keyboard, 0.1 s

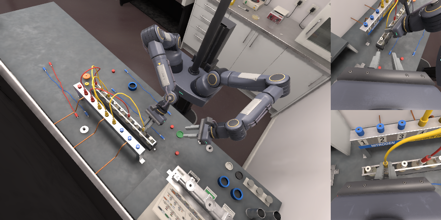R 44 837 399, -52 71 -48, -68 0 73, 11. L 240 712 334, -68 70 21, 29 0 96, 32. Base. Camera 956, 16 84 53, 98 -18 0

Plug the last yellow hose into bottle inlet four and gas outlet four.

R> f4 x11
